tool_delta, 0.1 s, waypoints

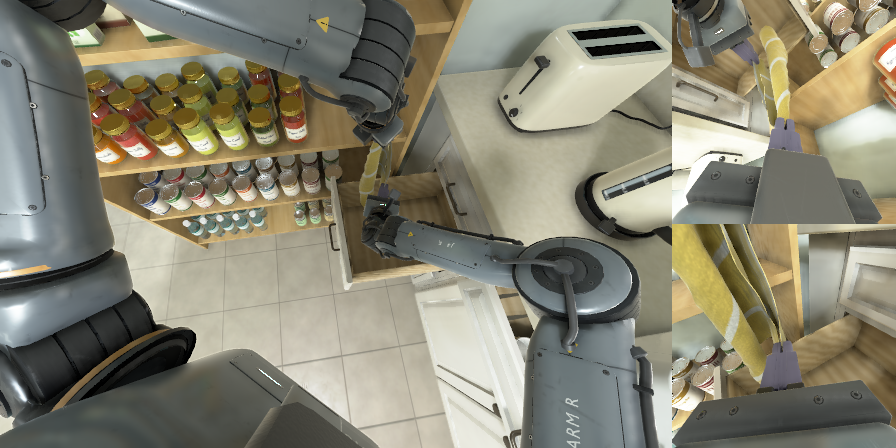R 154 632 366, 22 38 90, 97 0 -24, 2. L 94 406 379, 20 87 46, -69 -21 69, 2. Base. Head 31 69. Camera 1429, 0 93 36, 100 0 0

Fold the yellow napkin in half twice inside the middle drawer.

R501499491500500500499 L501502501501501506498 B500501500
